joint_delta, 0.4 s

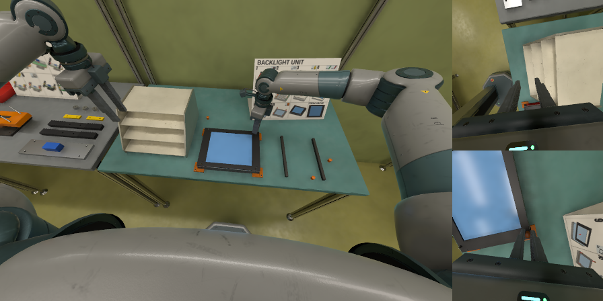R joints 86 23 -102 91 -94 76 -1, 630 -90 60, 0 0 -100, 93 -36 0, 14. L joints 74 70 -56 119 95 -109 -41, 477 419 267, -1 0 -100, 100 0 -1, 40. Torso joints 777. Base. Head 6 57. Camera 125 9 638, 54 5 -84, 10 -100 0

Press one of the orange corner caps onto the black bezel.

R491498496493492492497495 L500500500499500500500500 E499499
